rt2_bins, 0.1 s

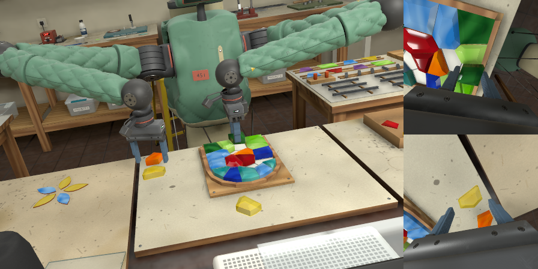R 585 -267 858, 0 1 -100, -33 -94 -1, 79. L 517 11 854, 0 0 -100, -100 1 0, 48. Camera 1546 -165 1371, -90 6 -43, 13 98 -13

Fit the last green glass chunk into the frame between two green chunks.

0 128 128 124 128 128 128 72 128 128 126 128 128 128 166
